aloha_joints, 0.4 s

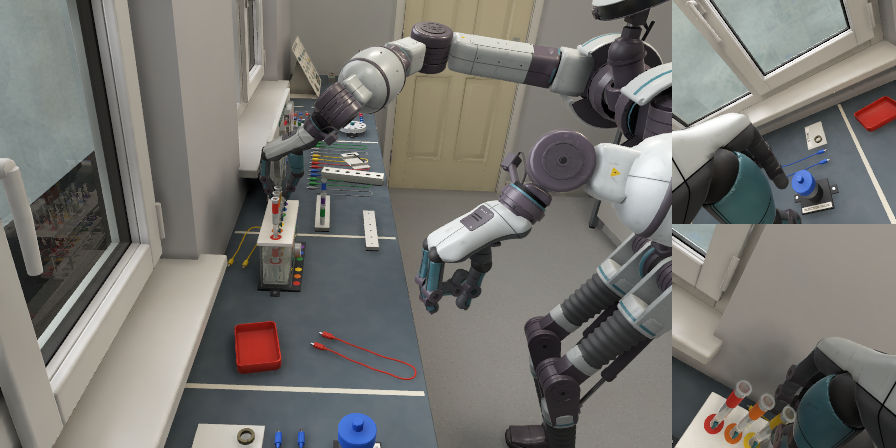R joints 120 10 -104 77 58 -67 76, 882 137 234, 7 -5 -100, 100 2 7, 7, tips 21 44 153, 34 74 155, 8 68 153. L joints 107 105 -77 120 70 -65 42, 525 626 308, 0 1 -100, -93 -38 0, 15, tips 22 -34 153, 23 -83 155, 9 -54 93. Torso joints 473. Base. Camera 643 1279 777, 8 -88 -48, -99 -11 4
[1.861, 1.831, -1.351, 2.094, 1.225, -1.136, 0.735, 0.12, 0.022, -0.034, 0.153, 0.023, -0.083, 0.155, 0.009, -0.054, 0.093, 2.101, 0.167, -1.808, 1.338, 1.012, -1.176, 1.323, 0.06, 0.021, 0.044, 0.153, 0.034, 0.074, 0.155, 0.008, 0.068, 0.153, 0.473, 0.000, 0.000, 0.000]

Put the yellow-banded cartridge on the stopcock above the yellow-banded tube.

[1.861, 1.831, -1.351, 2.094, 1.225, -1.136, 0.735, 0.12, 0.021, -0.033, 0.153, 0.023, -0.083, 0.155, 0.009, -0.054, 0.093, 2.101, 0.167, -1.809, 1.338, 1.012, -1.176, 1.323, 0.23, 0.022, 0.035, 0.154, 0.034, 0.082, 0.155, 0.009, 0.082, 0.154, 0.473, 0.000, 0.000, 0.000]
